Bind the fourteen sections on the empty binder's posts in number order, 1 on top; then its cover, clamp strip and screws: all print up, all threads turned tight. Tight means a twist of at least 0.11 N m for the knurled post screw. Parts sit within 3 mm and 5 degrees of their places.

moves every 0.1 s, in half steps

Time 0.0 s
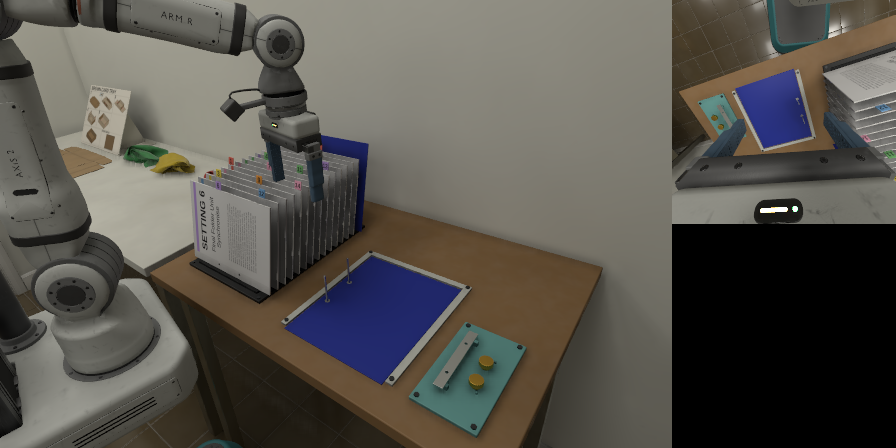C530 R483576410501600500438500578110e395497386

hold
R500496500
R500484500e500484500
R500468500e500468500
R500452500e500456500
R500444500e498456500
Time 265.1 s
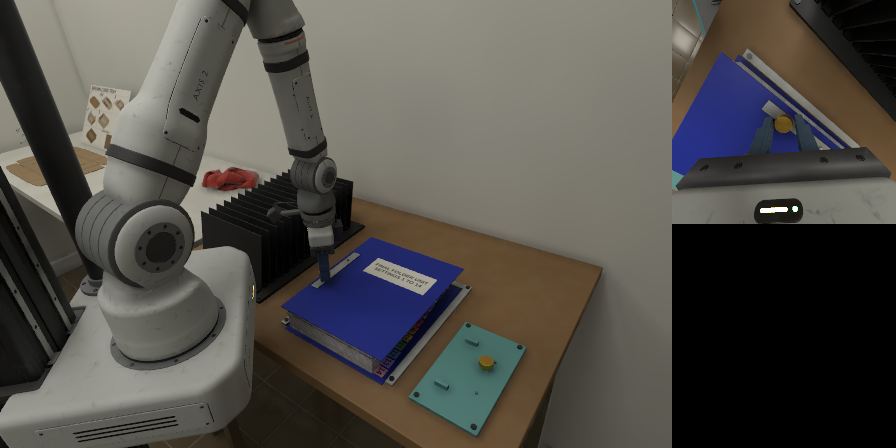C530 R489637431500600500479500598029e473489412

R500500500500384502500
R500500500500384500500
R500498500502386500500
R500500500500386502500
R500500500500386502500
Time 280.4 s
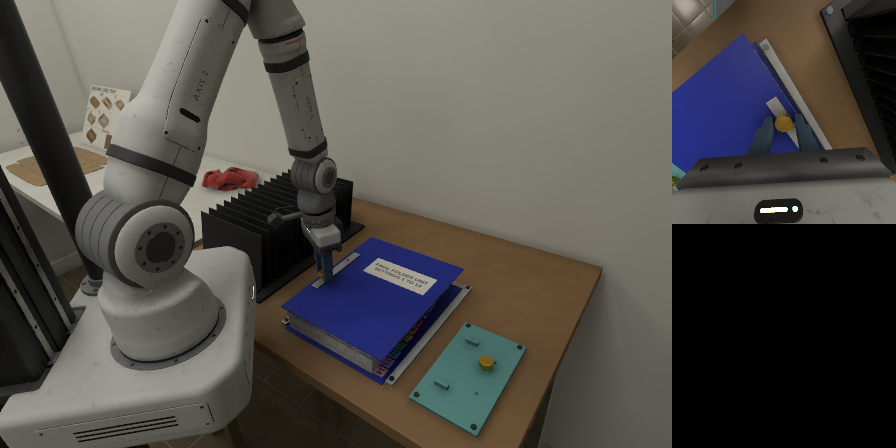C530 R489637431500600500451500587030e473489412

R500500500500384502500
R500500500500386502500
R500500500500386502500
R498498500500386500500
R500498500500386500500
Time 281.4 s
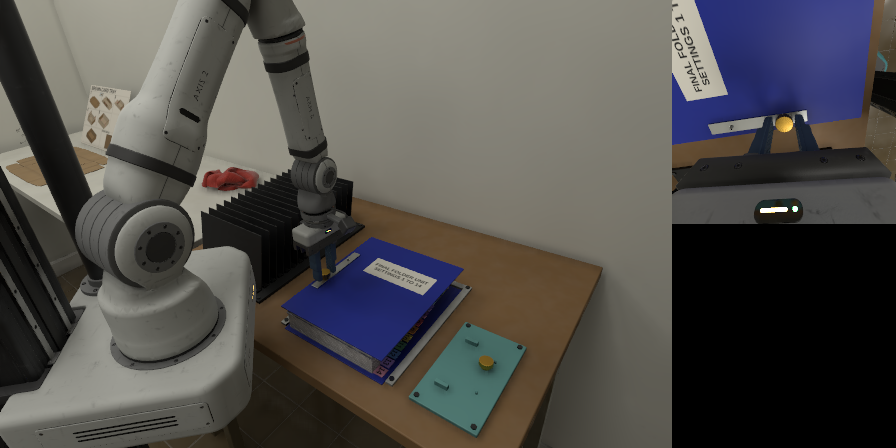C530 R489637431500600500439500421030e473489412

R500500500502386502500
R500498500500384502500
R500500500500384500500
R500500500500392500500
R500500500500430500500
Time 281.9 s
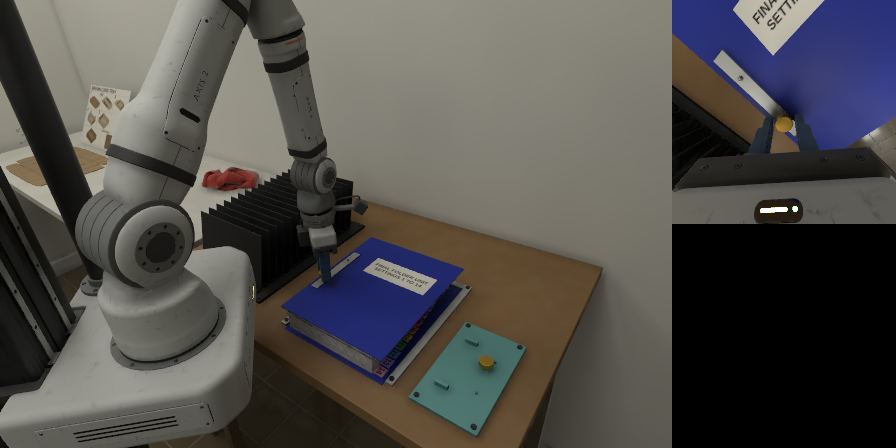C530 R489637431500600500530499404030e473489412

R500498500500470500500
hold
R500500500500500500470
hold
hold
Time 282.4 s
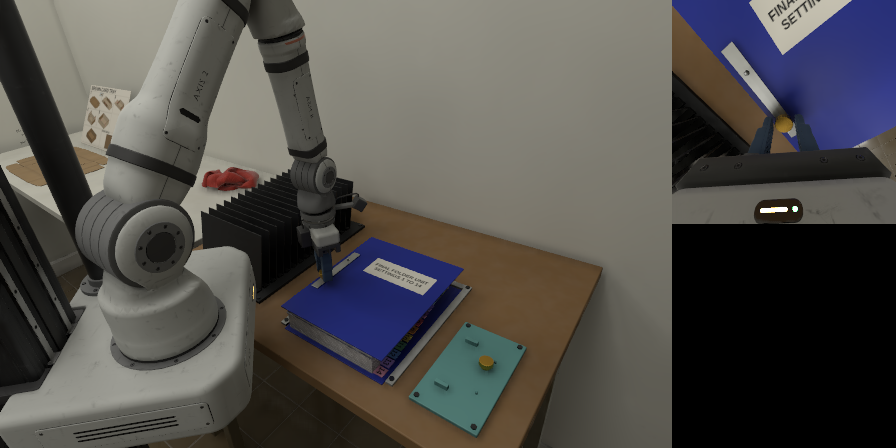C530 R489637431500600500535499406030e473489412

hold
hold
hold
hold
hold
R500500500500508500500
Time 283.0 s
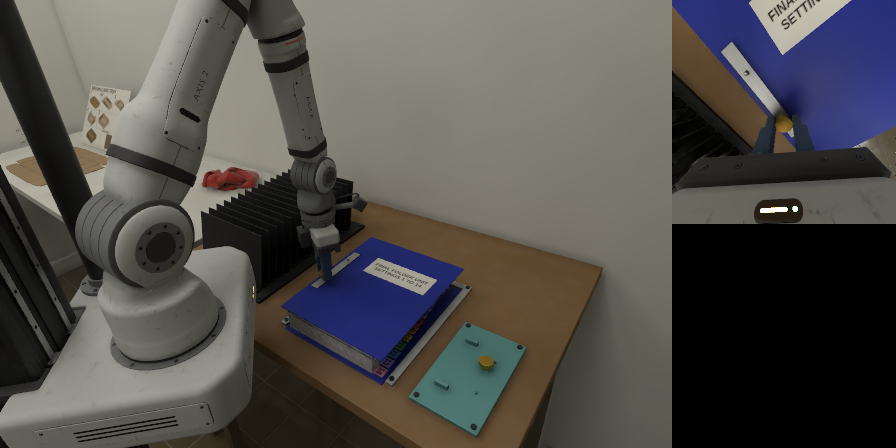C530 R489637431500600500535499406023e473489412

R500500500500544500500
R500500500500586500500
R500500500500610500500
R500500500500614498500
R500500500500614498500
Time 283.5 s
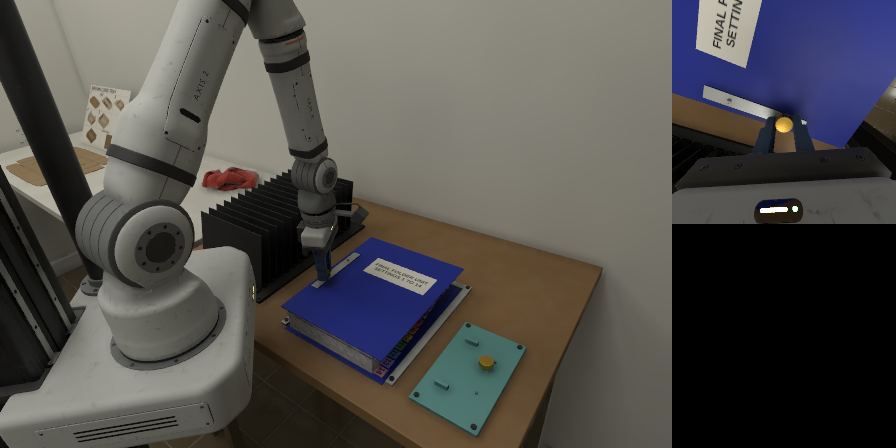C530 R489637431500600500469500405023e474489412

R500500500500614498500
R500500500500614500500
R500500500500616500500
R500498500500616498500
R500498500498616498500
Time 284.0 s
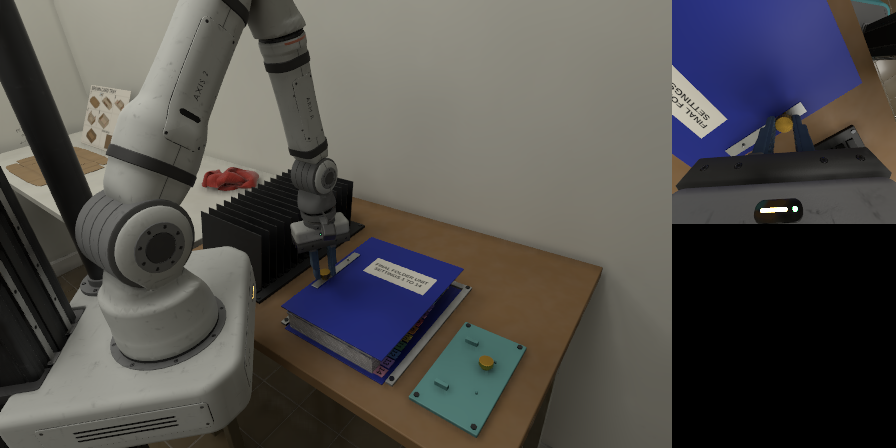C530 R489637431500600500403500474023e474489412

R500498500498614498500
R500498500500614498500
R500498500500614498500
R500498500500616498500
R500498500500616498500
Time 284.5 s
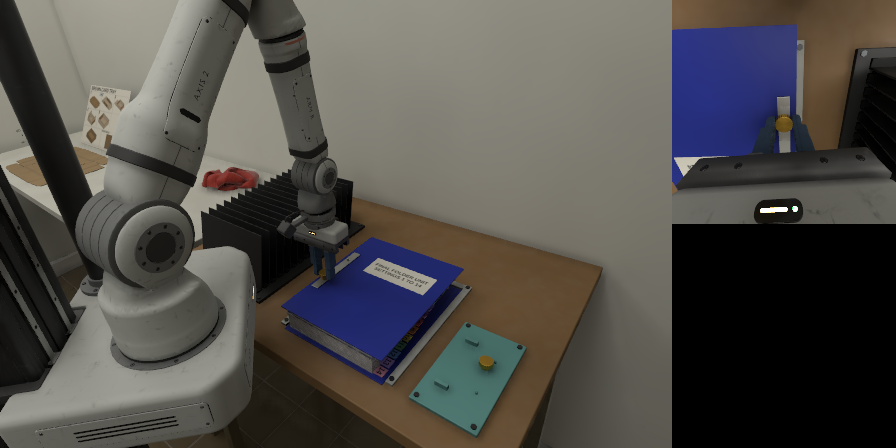C530 R489637431500600500425500566023e474489412

R500498500500614498500
R500498500498614498500
R500498500498614498500
R500498500498616498500
R500498500498616498500
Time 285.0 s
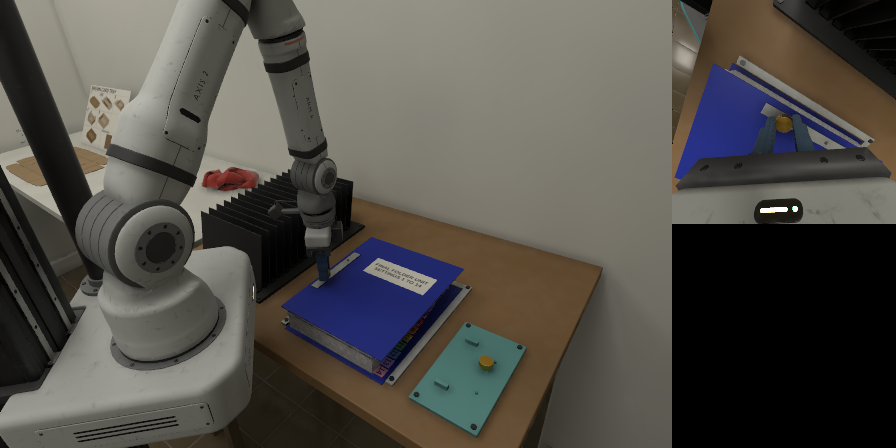C530 R489637431500600500514500599023e474489412

R500498500498616498500
R500498500498614500500
R500498500500614500500
R500498500500616500500
R500498500498616498500
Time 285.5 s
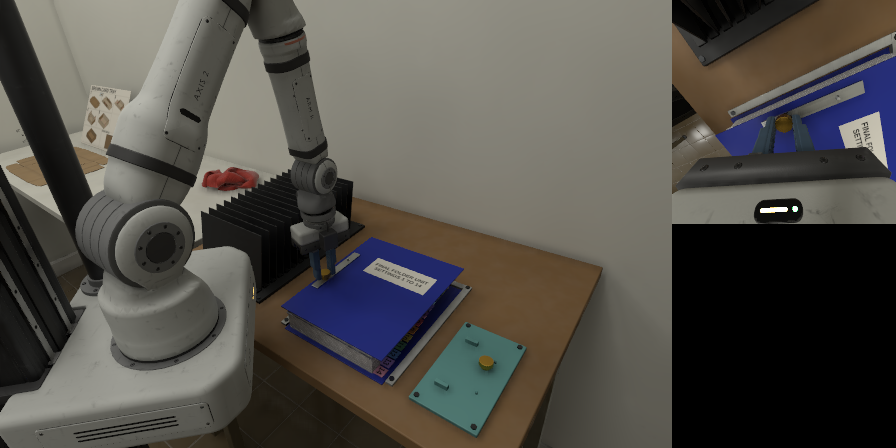C530 R489637431500600500590500543023e474489412

R500498500498616498500
R500498500500614498500
R500498500500608498500
R500498500500572498500
hold
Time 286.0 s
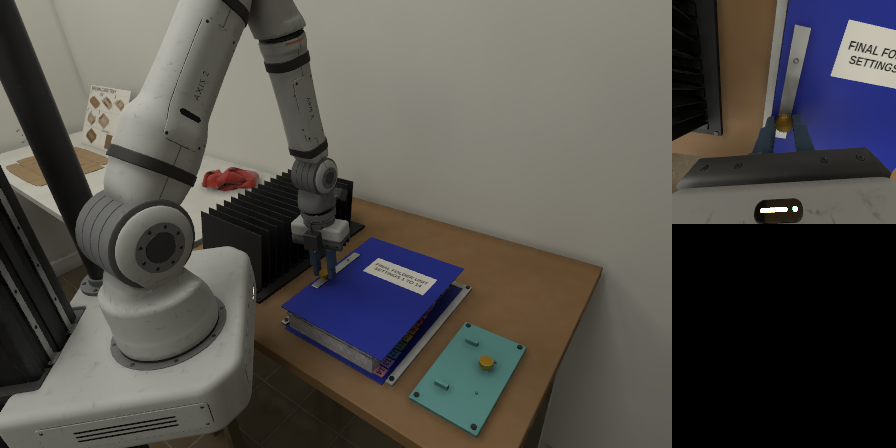C530 R489637431500600500590500457023e474489412

R500498500500506500500
hold
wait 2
R500498500500500500512
hold
hold
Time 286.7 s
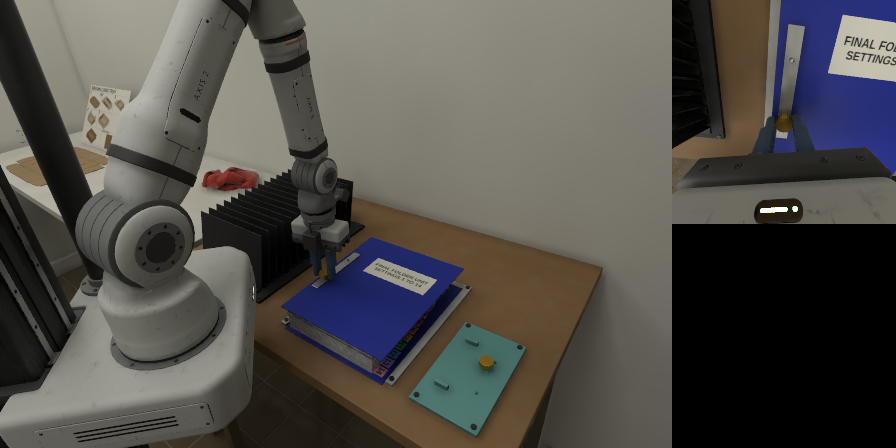C530 R489637431500600500589500454026e474489412

hold
hold
hold
R504490497
R509472493
R527466478500488500500
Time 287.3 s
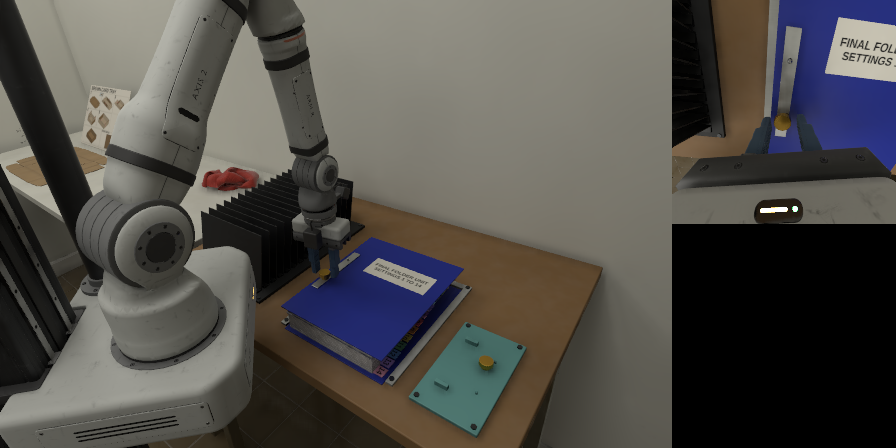C530 R490635430500600500589500454035e473487410

R552476460500470500500
R576492444500444500500
R588498438500418500500
R589500434500400500500
R587500434500394500500
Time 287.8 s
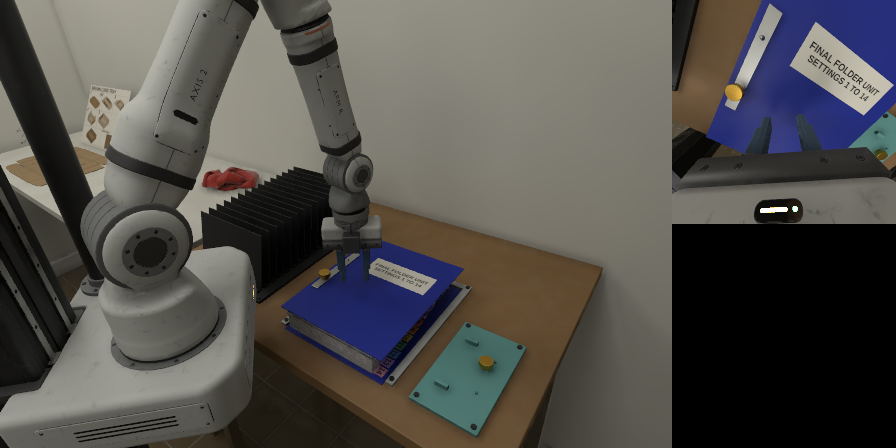C530 R507632417500600500600500505035e481486398

R589500434500394500500
R589500436500394500500
R589500436500394500500
R589500436500394500500
R589500436500394500500
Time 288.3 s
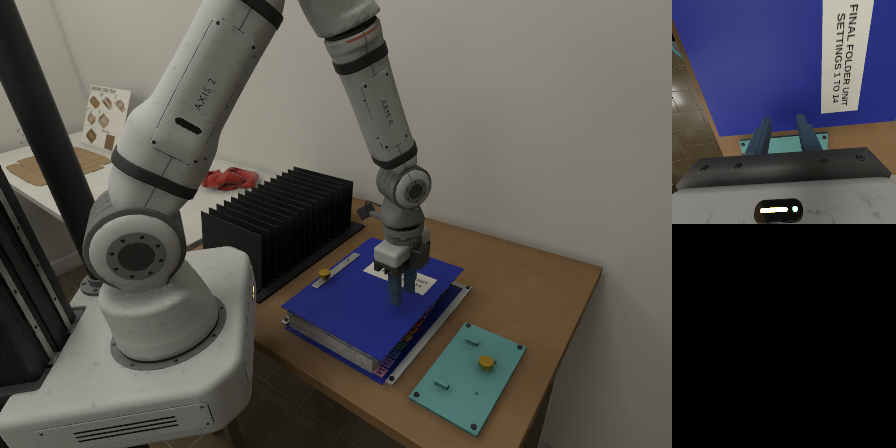C530 R529632400500600500557500582035e493489386

R589502436500394500500
R587512436500394500500
R585524436500394500500
R578538441500394500500
R571548447502394500500
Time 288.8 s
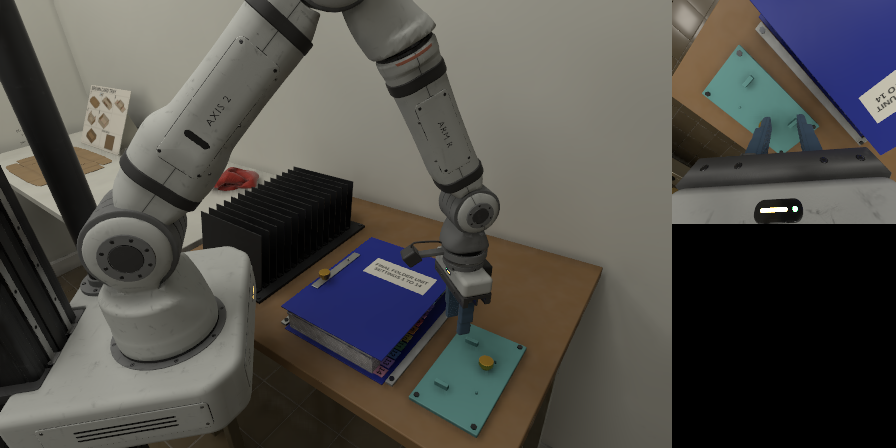C530 R551636384500600500471500596035e505497376

R558550457500404500500
R544542469500424500500
R526528482500450498500
R511512492500476498500
hold
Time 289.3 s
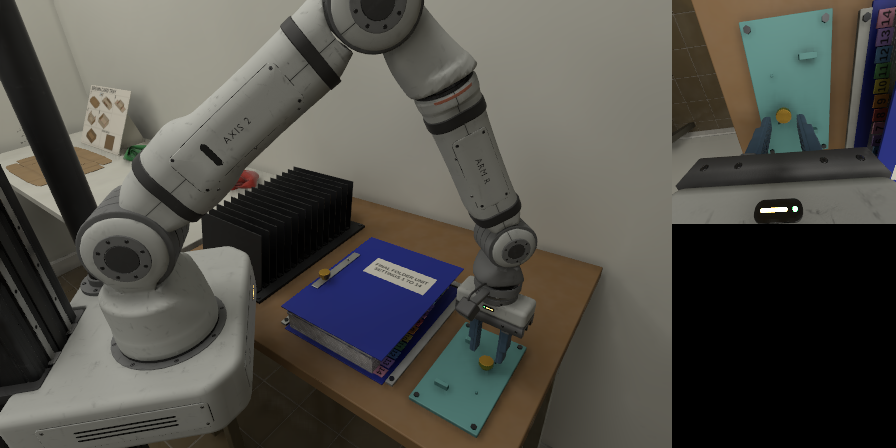C530 R561645377500600500424500565035e514506372

hold
hold
R500512500
R500526500
R500534500
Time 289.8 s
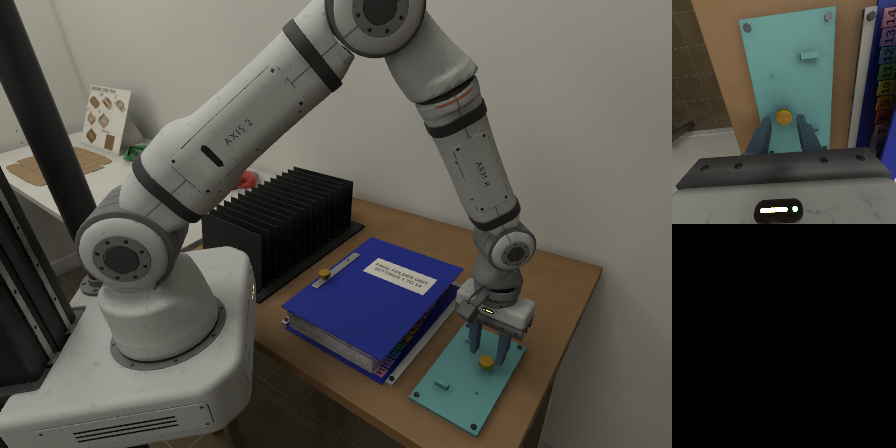C530 R561647377500600500424500565035e515508372

R498528500
R498516500
hold
hold
R500500500500500500465
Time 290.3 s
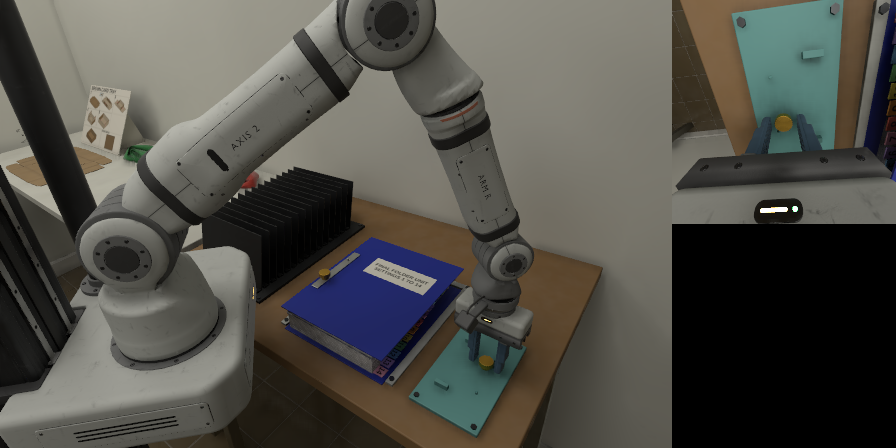C530 R561651377500600500424500565035e517511372

hold
hold
hold
hold
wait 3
R500474500
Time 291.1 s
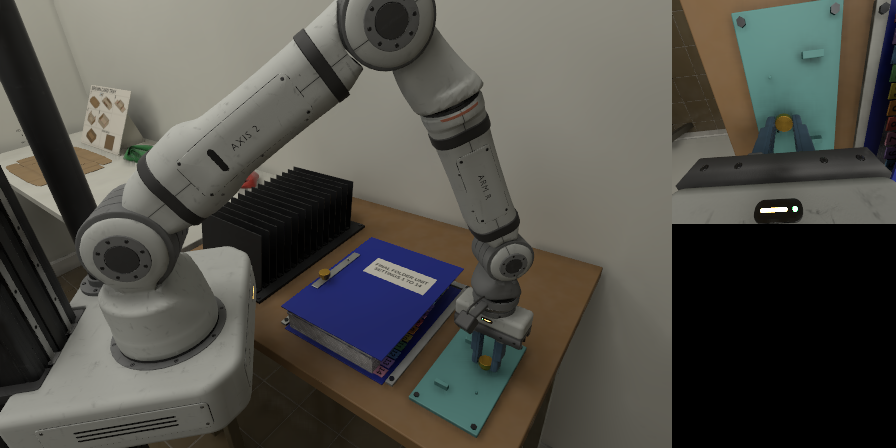C530 R561652377500600500424500565023e517511372

R498448502500496500500
R488422512500480500500
R472414529500458500500
R453424552502428500500
R438446570502406502500
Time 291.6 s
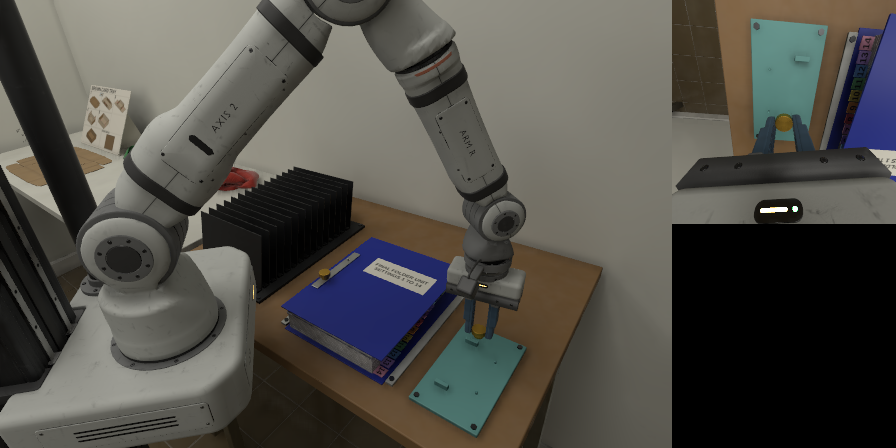C530 R556635382501600500409501542023e506498375

R428472582500396502500
R424490587500394502500
R421498589500394500500
R420500587502394500500
R422498587502394502500
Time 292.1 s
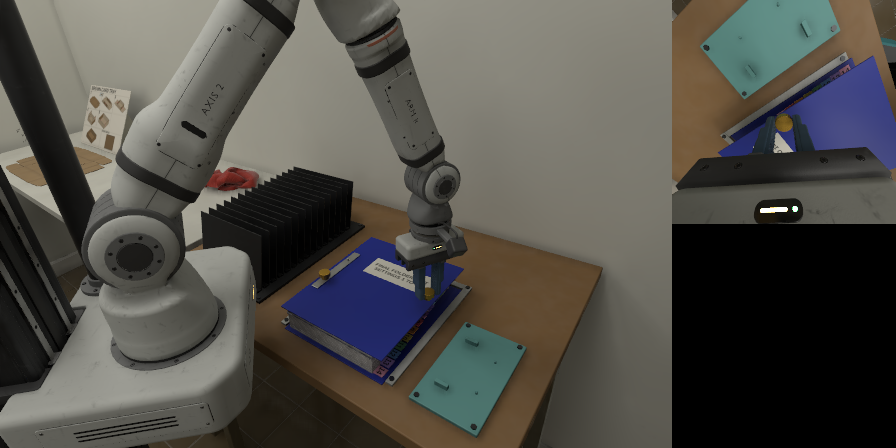C530 R537631404501600499411500454023e495491388

R422500587502394502500
R425500589502392502500
R423500589500392502500
R422498587500394502500
R422498587502394502500
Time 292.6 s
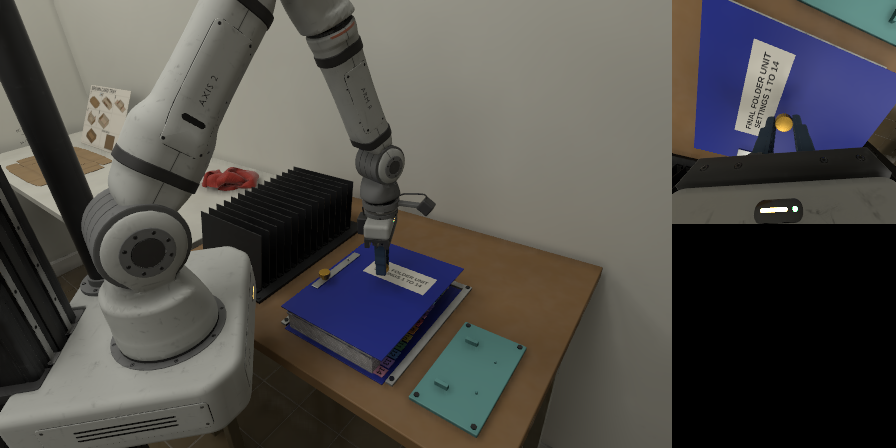C530 R518631426500600499484499401023e485490401

R424500585502394502500
R429500580502398502500
R443500565502414500500
R459500547502436500500
R479500523500466502500
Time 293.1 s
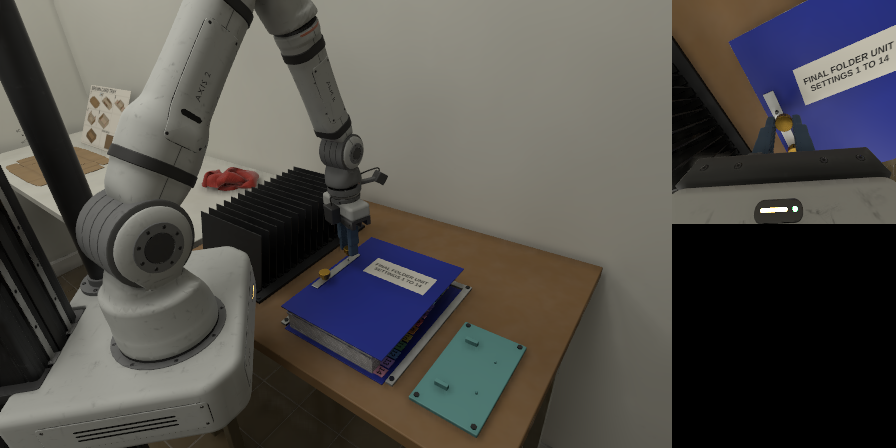C530 R502631444501600500559500419023e475490412

R493500509500488502500
hold
hold
hold
R502512502
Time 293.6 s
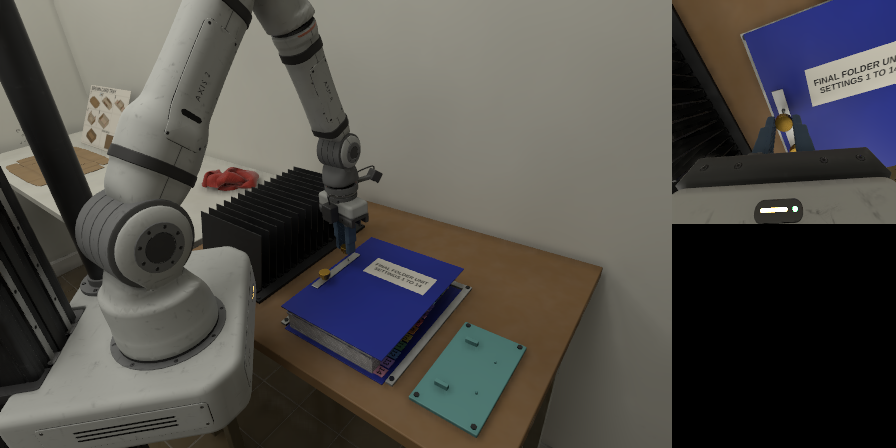C530 R501631445500600500563500422023e474490412

R503526506
R503530504
R502524502
R500512500
hold
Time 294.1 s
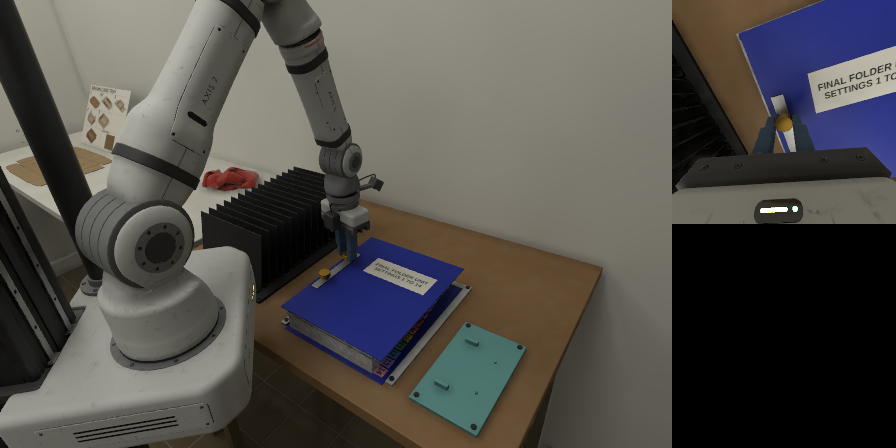C530 R501637446500600500563500422023e477494416

R500504500
hold
hold
R500504500500546500500
R500504500500592498500
R500504500500620498500
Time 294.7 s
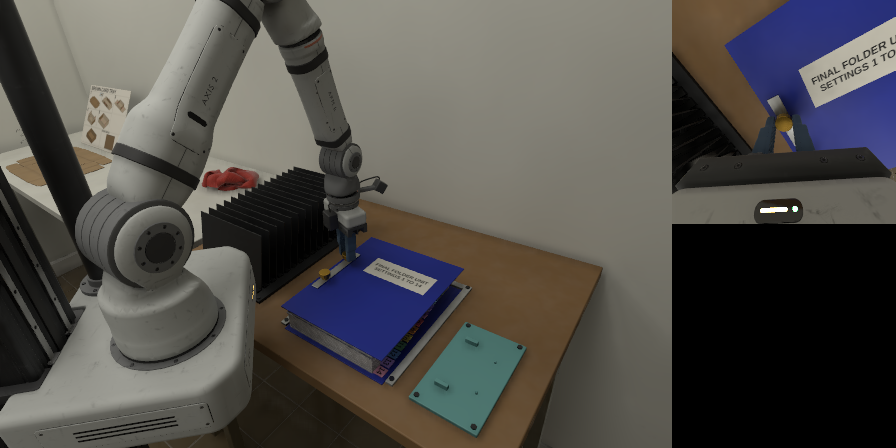C530 R501637446500600500538500408023e477493416

R500504500498622498500
R500504500498622500500
R500504500498622500500
R500504500498624500500
R500504500498624500500
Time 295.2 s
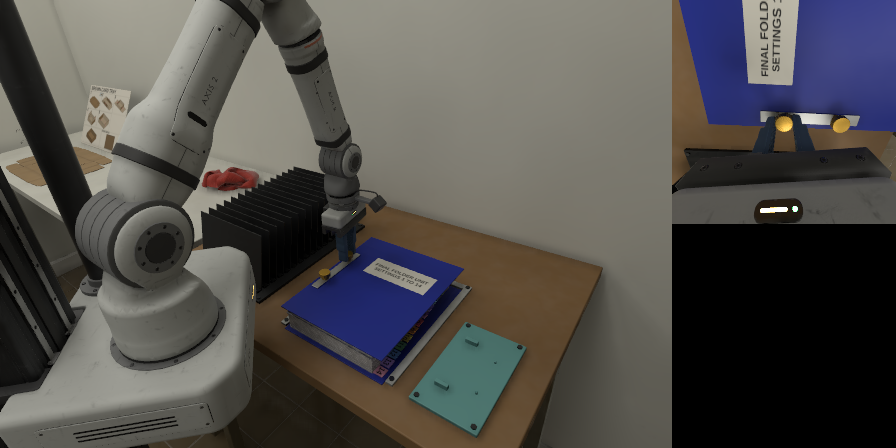C530 R501637446500600501440500420023e477494416

R500502500498624498500
R500502498498622500500
R500502498498622500500
R500502498500624500500
R500502498500624500500
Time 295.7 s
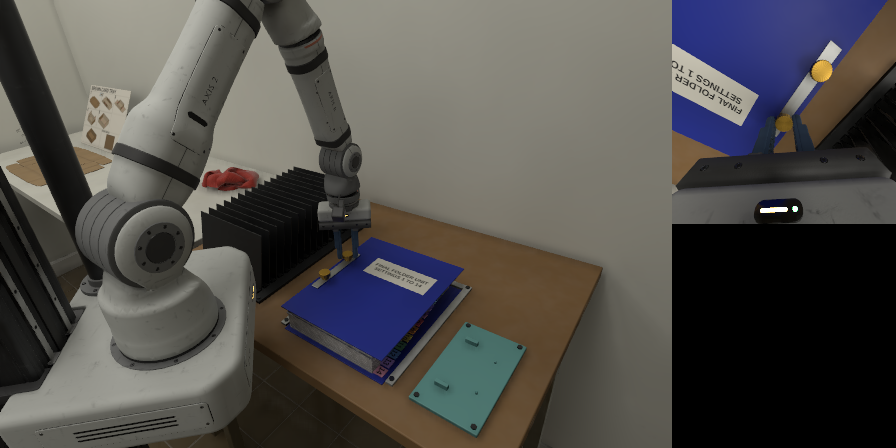C530 R501637446500600500401500512023e477494416

R500502498498624500500
R500502498498622500500
R498502498498622498500
R498502498498622498500
R498502498498624498500
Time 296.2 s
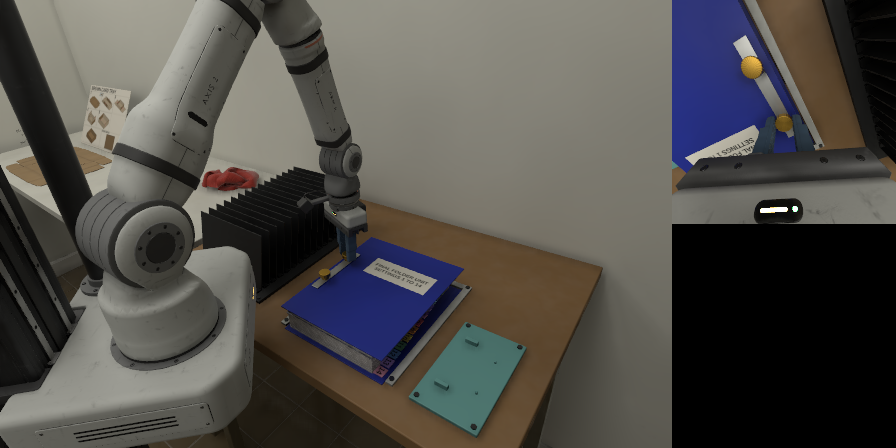C530 R502637446500600500461500592023e477494416

R498502500500624500500
R498502500498622500500
R498502500498622500500
R498502500498622500500
R498502500500624498500
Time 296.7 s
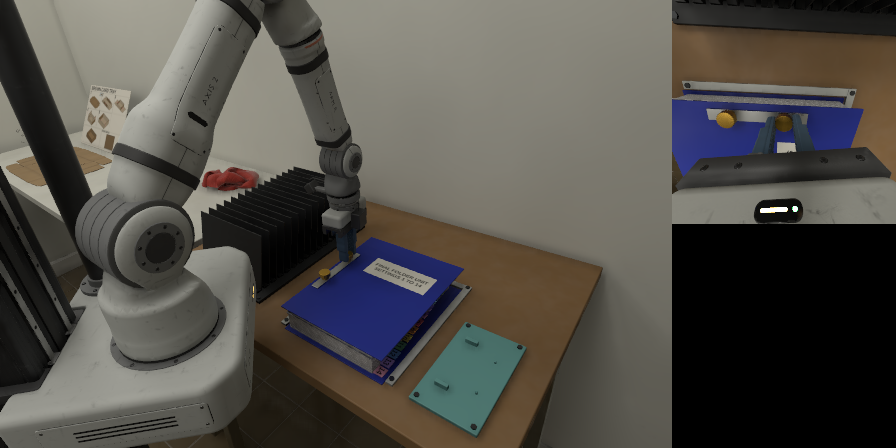C530 R502637446500600500560500580023e477494416

R498502500500624498500
R498502500500622500500
R498502500500622500500
R498502500500622500500
R500502500500616500500
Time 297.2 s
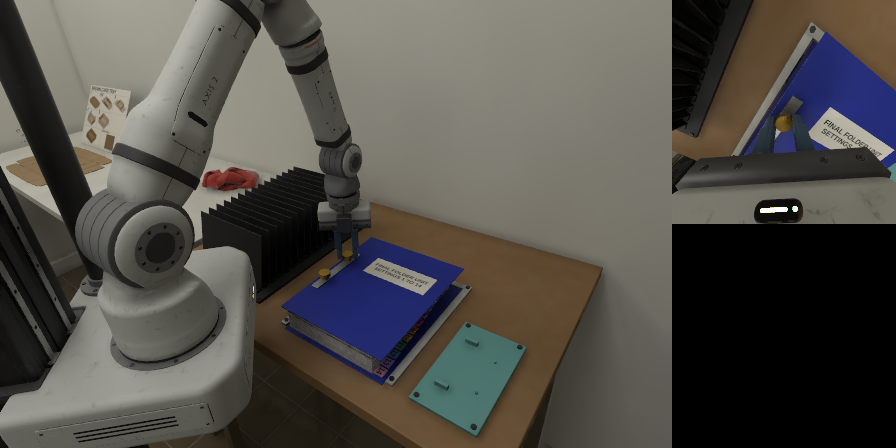C530 R501637446500600500599500488023e477494416

R500496500500576500500
R500492500500534500500
hold
hold
R500492500500500500510
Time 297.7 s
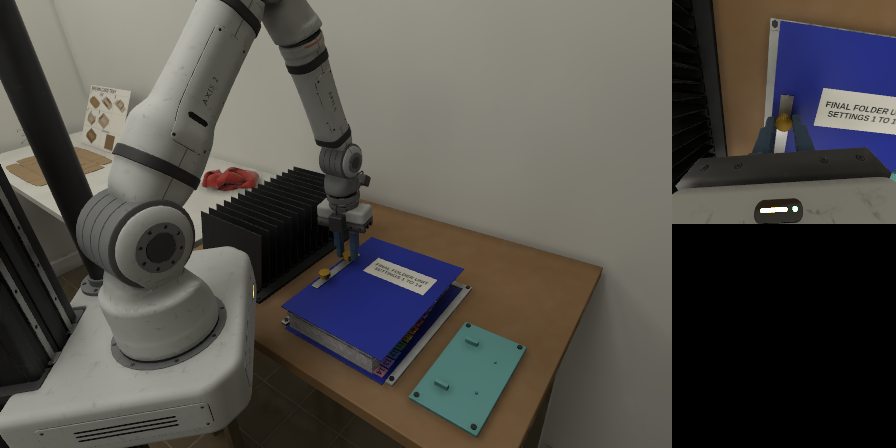C530 R501637446500600500589500455023e477493416

R500492500500500500507
hold
hold
hold
R500506500
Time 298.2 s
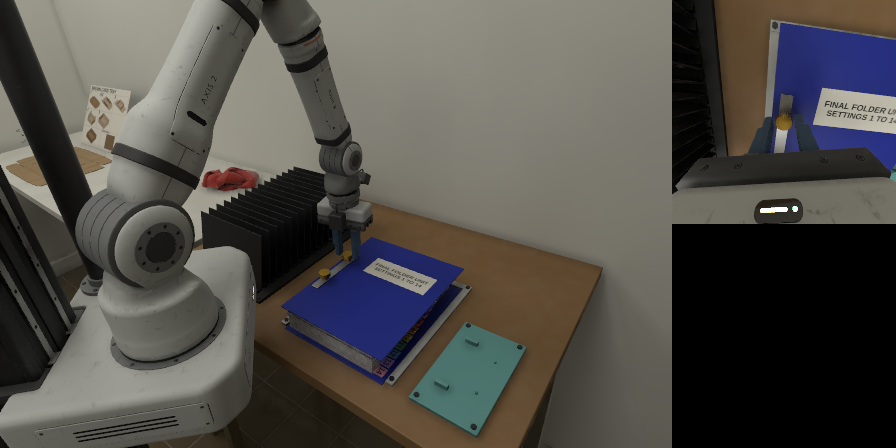C530 R502636446500600500589500455030e477493415

R500510500498492500500
R500510502500454500500
R500504502500414500500
R500500500500390500500
R500498498500384500500
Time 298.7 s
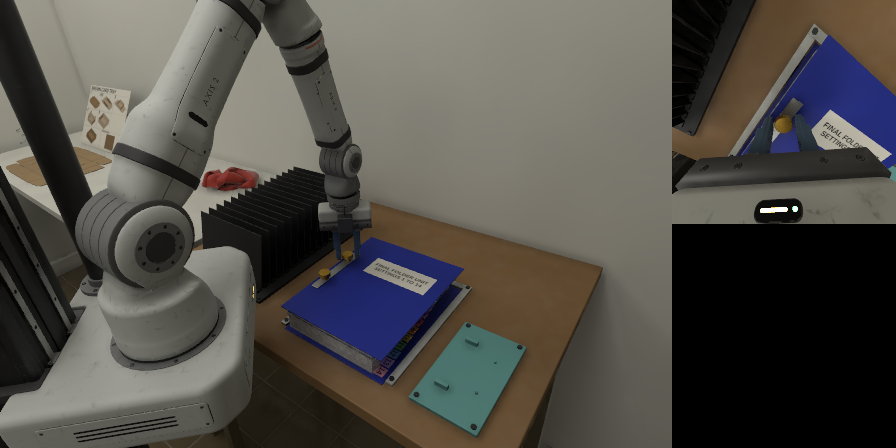C530 R502637446500600500599500512030e477494416

R500500500500382502500
R500500500500382502500
R500500500500382502500
R500500500502382502500
R500500500502382502500
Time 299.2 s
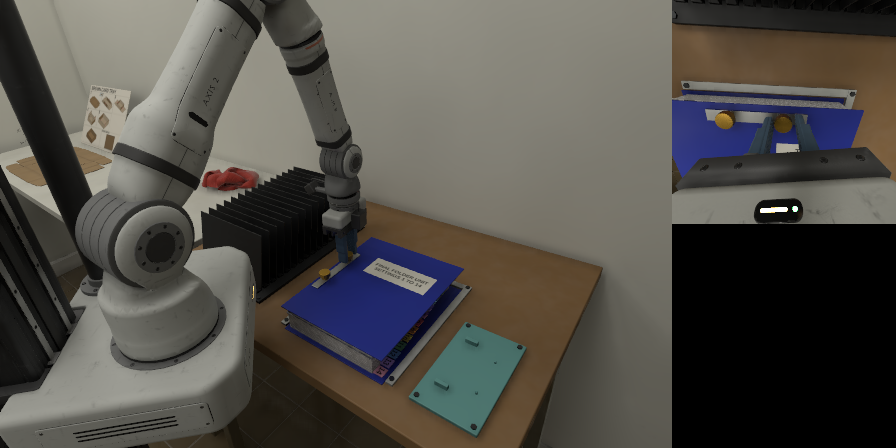C530 R502637446500600500542500591030e477494416

R500500500500382500500
R500500500500382500500
R498498500500384500500
R500498498500384502500
R500500500500382502500
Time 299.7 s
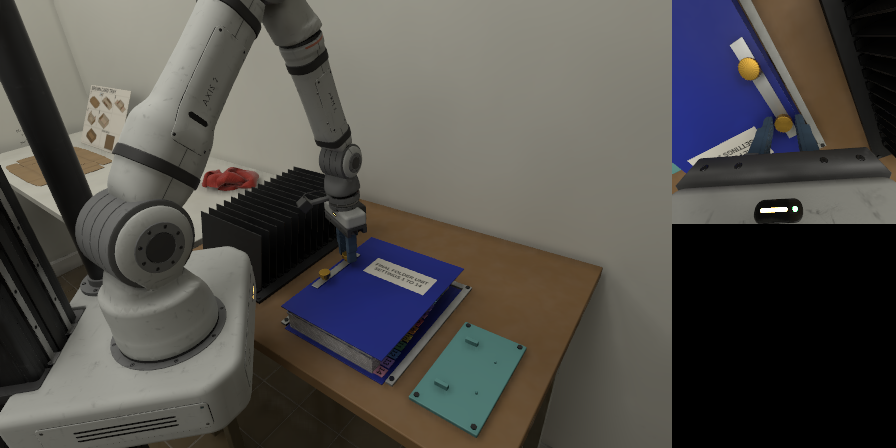C530 R502637446500600500446500584030e477494416

R500500500500382502500
R500500500500382500500
R500500500500382500500
R500500500500382500500
R500500500500384502500
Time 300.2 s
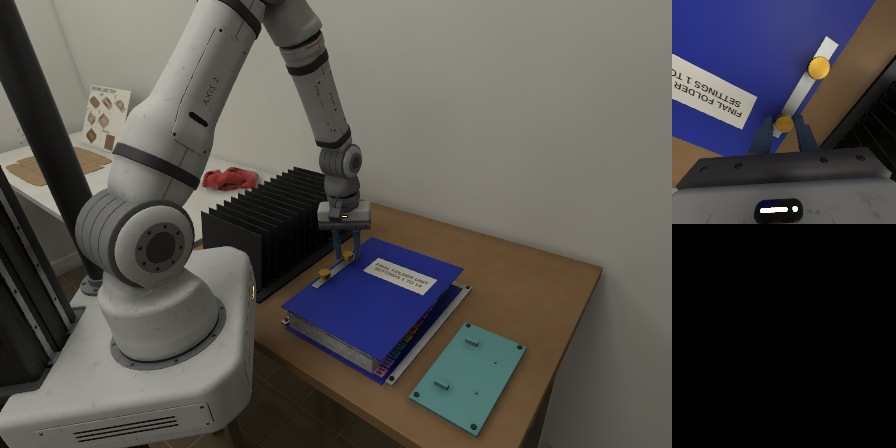C530 R502637446500600500400500499030e477494416

R500498500500384502500
R500500500502382502500
R500500500502382500500
R500500498500382500500
R500498500500382500500
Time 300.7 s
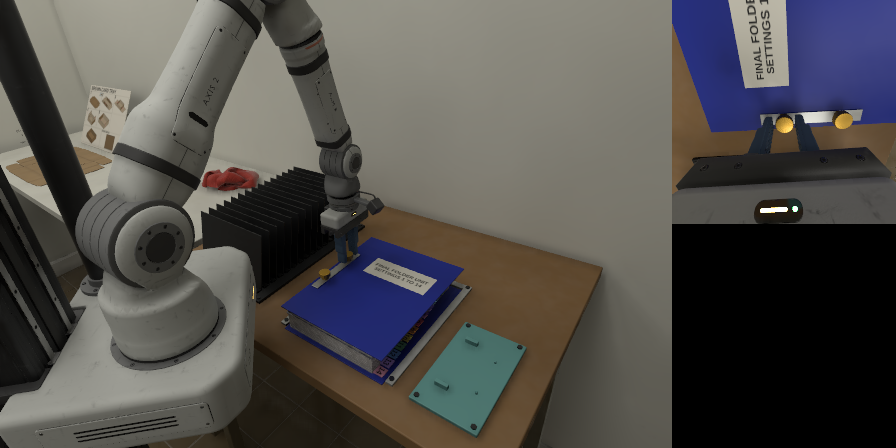C530 R502637446500600500448500415030e477494416

R500500500500382502500
R500500500500384502500
R500500500500384502500
R500498500502390500500
R500500500502428500500
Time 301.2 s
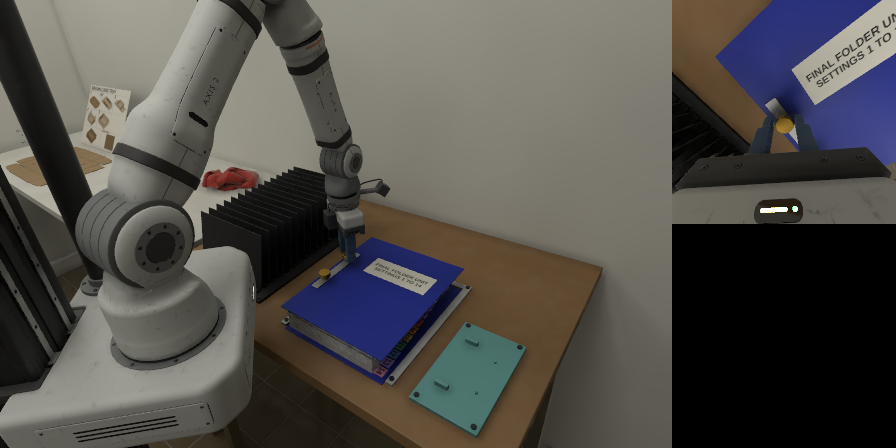C530 R502637446500600500541500409030e477494416

R500500500500470500500
hold
R500500500500500500470
hold
hold
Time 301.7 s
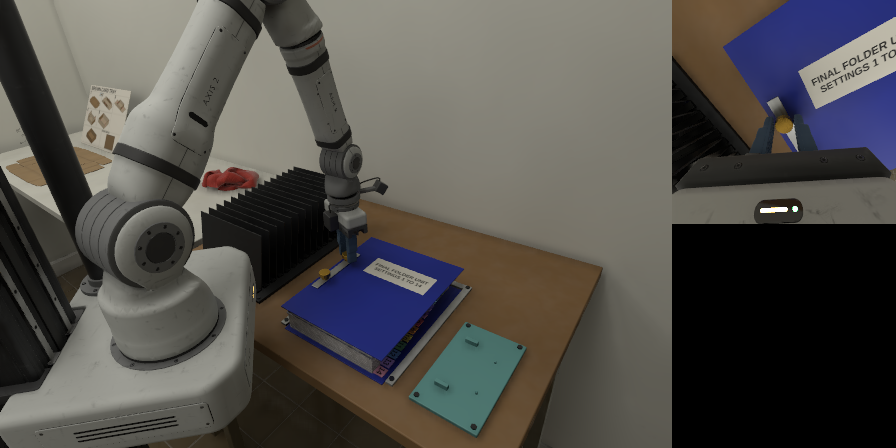C530 R502637446500600500546500411024e477494416

hold
hold
hold
R500498500500506500500
R500498500500544500500
R500498500500584500500
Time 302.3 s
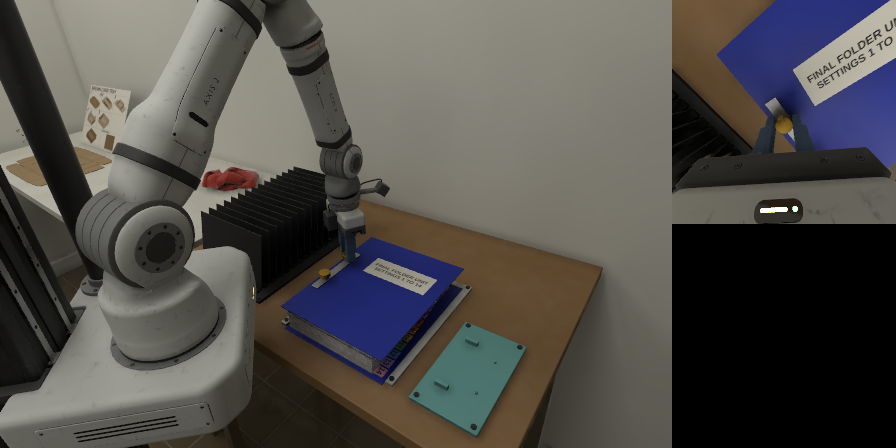C530 R502637446500600500529500404023e477494416

R498498500500610498500
R498498500500614498500
R498498500500614500500
R498498502500614500500
R498498502500614500500
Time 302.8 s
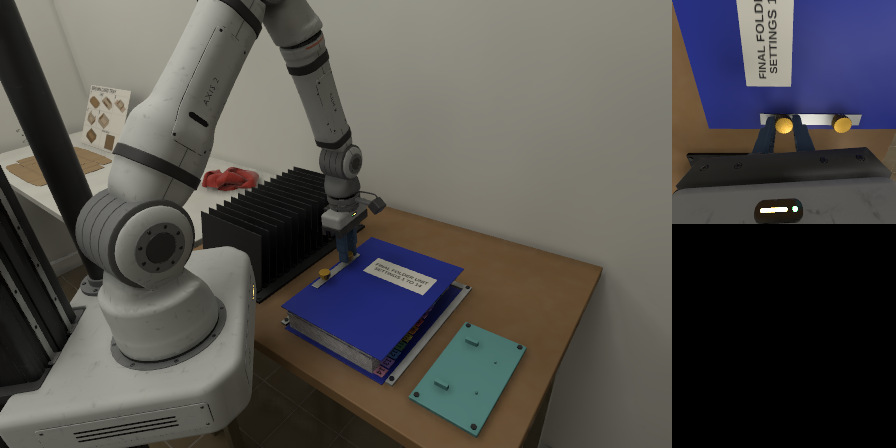C530 R502637446500600500437500422023e477494416

R498498502498616500500
R500498502500616500500
R500498502500614500500
R500498502500614500500
R500498502500616498500
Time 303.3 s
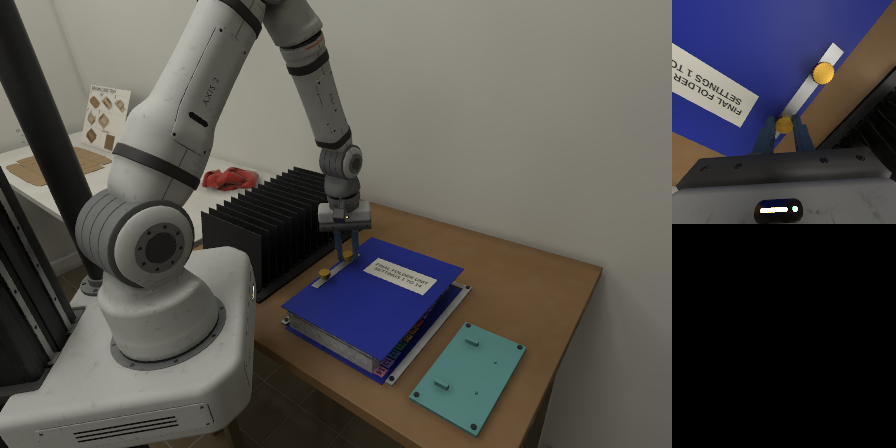C530 R501637446500600500401500510023e477494416

R501498504500616498500
R501498504500614498500
R502498502500614498500
R502498502500614498500
R502498502500616498500
